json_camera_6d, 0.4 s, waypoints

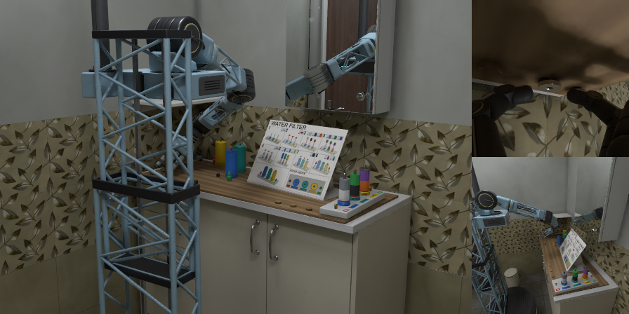R -331 48 2700, -65 74 18, -10 15 -98, 48, tips 0 -37 158, 30 125 157, 0 35 160, -30 124 157. Base. Camera 1493, 0 -98 -20
{"arm": {"position": [-0.331, 0.048, 2.700], "rotation": [0.757, 0.653, 0.025, -0.096, 0.149, -0.984], "gripper": 0.048, "thumb": [0.000, -0.037, 0.158], "index": [0.030, 0.125, 0.157], "middle": [0.000, 0.035, 0.160], "ring": [-0.030, 0.124, 0.157]}, "base": [0.000, 0.000, 0.000]}

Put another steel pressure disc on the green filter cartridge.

{"arm": {"position": [-0.345, 0.068, 2.705], "rotation": [0.750, 0.660, 0.045, -0.103, 0.183, -0.978], "gripper": 0.049, "thumb": [0.000, -0.037, 0.158], "index": [0.030, 0.124, 0.157], "middle": [0.000, 0.035, 0.160], "ring": [-0.030, 0.124, 0.156]}, "base": [0.000, 0.000, 0.000]}
